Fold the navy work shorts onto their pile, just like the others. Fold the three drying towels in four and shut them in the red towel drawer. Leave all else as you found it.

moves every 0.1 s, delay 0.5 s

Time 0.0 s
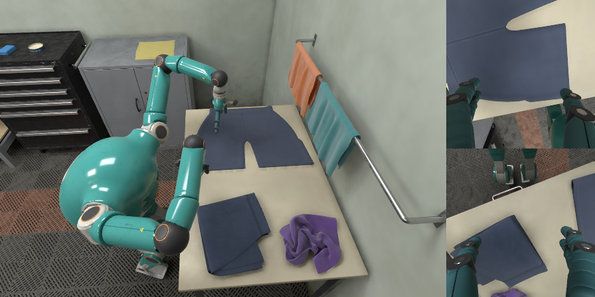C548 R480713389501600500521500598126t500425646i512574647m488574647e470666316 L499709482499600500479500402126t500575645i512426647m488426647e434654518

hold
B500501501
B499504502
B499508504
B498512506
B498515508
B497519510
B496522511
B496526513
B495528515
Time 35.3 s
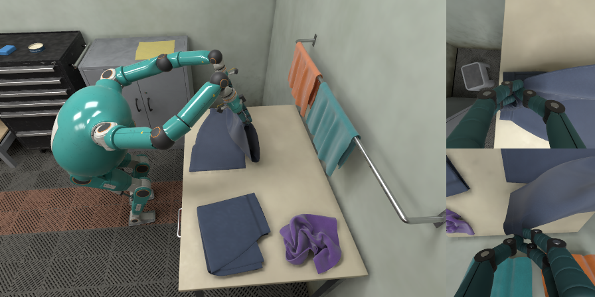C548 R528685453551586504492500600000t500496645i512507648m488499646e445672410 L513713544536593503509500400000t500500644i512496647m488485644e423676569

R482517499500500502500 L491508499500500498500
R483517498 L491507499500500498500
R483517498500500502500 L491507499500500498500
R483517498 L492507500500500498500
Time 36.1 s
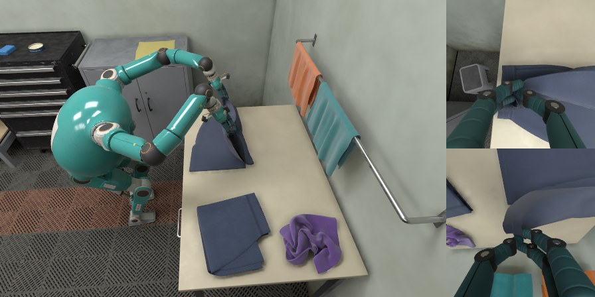C548 R511698451549587504492500600000t500496645i512507648m488499646e438677396 L505721543543590504509500400000t500500644i512496647m488485644e419678585

R483517498 L492508499
R482517499500500501500 L492508500500500498500
R482516499500500502500 L492509499
R482516498 L492509500501500499500
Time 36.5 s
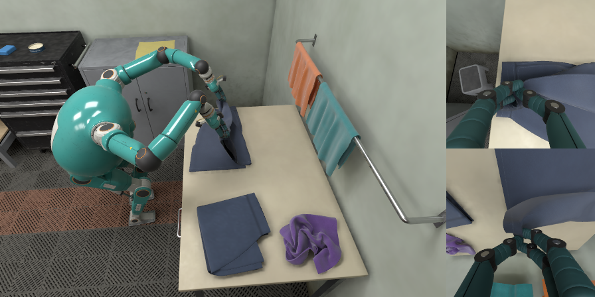C548 R504706451547588504492500600000t500496645i512507648m488499646e434678391 L501724543546589504509500400000t500500644i512496647m488485644e417679590

R482516498 L493508500501500498500
R482517498500500501500 L492508499500500498500
R482517499500500502500 L492509499
R482517499 L493509500500500499500
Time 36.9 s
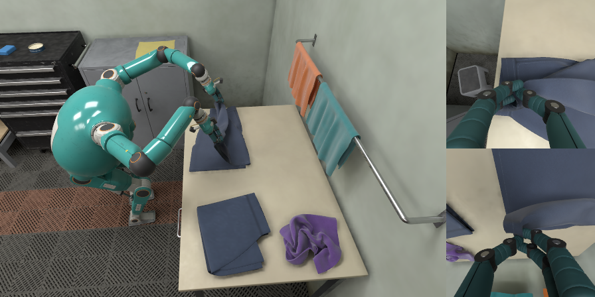C548 R497713450546589504492500600000t500496645i512507648m488499646e430679387 L498728543549587504509500400000t500500644i512496647m488485644e416680593

R483516498 L494509500500500498500
R484515499500500501500 L493509499
R485513499 L494508499500500499500
R489510499 L496506500
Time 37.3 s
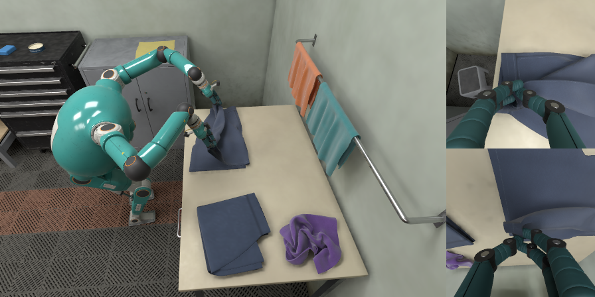C548 R488721450544590504492499600000t500496645i512507648m488499646e426680383 L494732542551586504509500400000t500500644i512496647m488484644e415681596

R492507499500500501500 L497504500500500499500
R495504499
hold
hold
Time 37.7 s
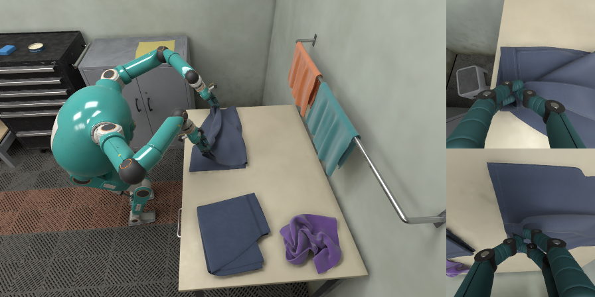C548 R482727449543590504492499600000t500496645i512507648m488499646e422681380 L491735542553585504509500400000t500500643i512496647m488484644e414683598

hold
hold
hold
R501500501 L500500501
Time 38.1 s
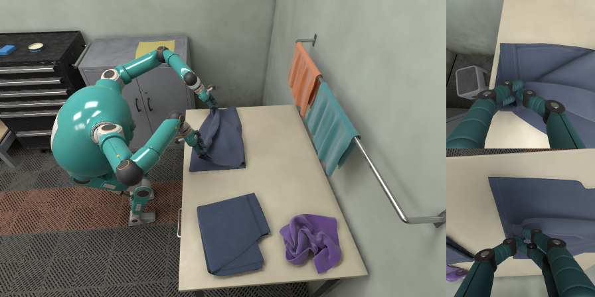C548 R479729449543590504492499600000t500496645i512507648m488499646e421681380 L491737542554584504508500400000t500500643i512496647m488484644e414683599

R503500502 L502500502 B499500499
R504500502 L503500503500499500500 B497500499
R505500503500499500500 L504500503 B495500498
R507499504 L505500504 B493500497
R510500506 L507500506 B491500496
R511500507500499500500 L509500507500499500500 B489500496
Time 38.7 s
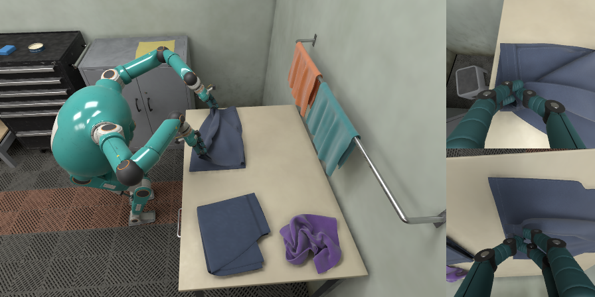C548 R479730449542590504492499600000t500496645i512507648m488499646e422681380 L491737542554584504508500400000t500500643i512496647m488484644e414683599

R512500508 L510499508e500498499 B488500496
R514499508500499499500 L510499509500499499500 B487500495
R516500509 L512499510500499499500 B486500494
R516500510500499500500 L512501511501498500500 B485501494
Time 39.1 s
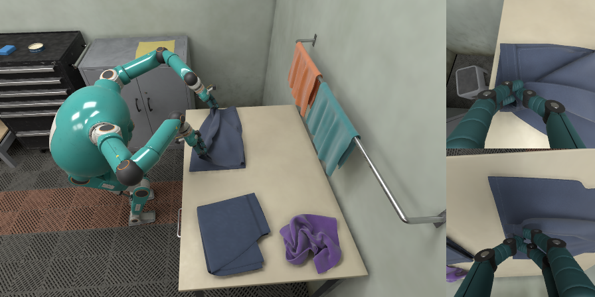C548 R479730449542591504492499600000t500496645i512507648m488499646e421681380 L491737542554584504508500400000t500500643i512496647m488484644e412684597

R517500511500498500500e513499512 L513500511 B485501494
R517499511 L513500511500499500500 B484500493
R518499511 L513500511499499500500 B484500493
R518500510500499500500 L513499510500498499500 B483500493
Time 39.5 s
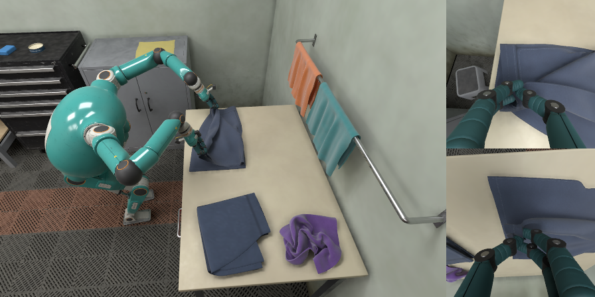C548 R479730449543590504492500600000t500496645i512507648m488499646e419682381 L491737542554584504508500400000t500500643i512496647m488484644e408684594

R518500511500498500500 L514499511 B483500494
R517500511 L513500512500499500500 B484500494
R516500510500499499500 L513500511500499500500 B485501494
R516500509500499499500 L512500510500499500500 B486501494
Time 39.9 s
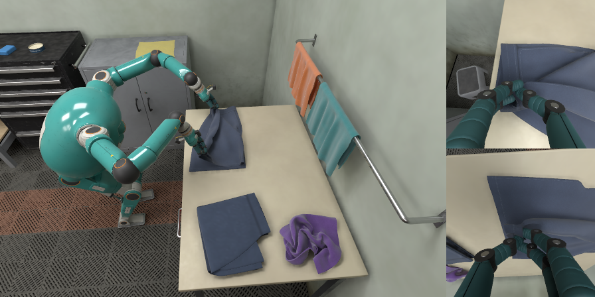C548 R479730449542590504492500600000t500496645i512507648m488499646e416683383 L491737542554584504509500400000t500500643i512496647m488484644e405685590

R515500509500499500500 L511500509500499500500 B486500494
R514500509500499500500 L510500509 B487500494
R513500507500499500500 L510500507500499500500 B488500495
R511499507 L509500507 B490500496
